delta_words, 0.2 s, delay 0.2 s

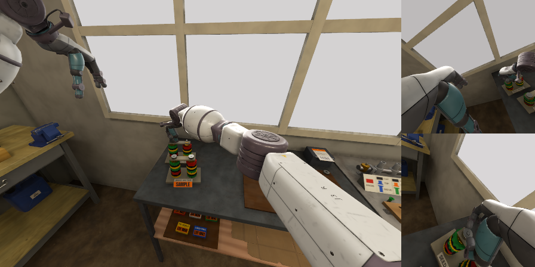R -175 511 762, 0 100 0, -46 0 89, 9, tips 19 38 133, 31 78 136, 9 55 88. L -399 132 541, 0 100 0, 7 0 -100, 119, tips 22 14 152, 30 -130 154, 6 -130 154. Base. Camera 662, 0 52 86, 100 0 0

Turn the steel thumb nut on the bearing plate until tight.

R down 1 open 3t506497500i496503500m500500499 L right 0 B500500500
